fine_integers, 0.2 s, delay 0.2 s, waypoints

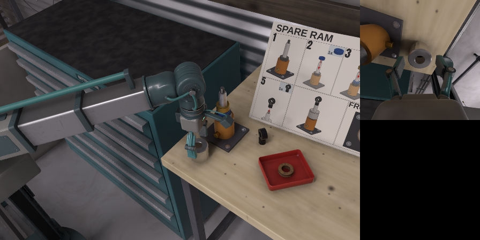R 519 549 935, 0 0 -100, 32 -95 0, 74. Base. Camera 960 117 1646, -54 47 -70, 74 66 -13
51932,54919,93545,30969,5120,-43,7360,0,0,0

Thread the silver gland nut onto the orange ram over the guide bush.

51911,54932,91081,30975,5122,-32,7363,-29,-10,1
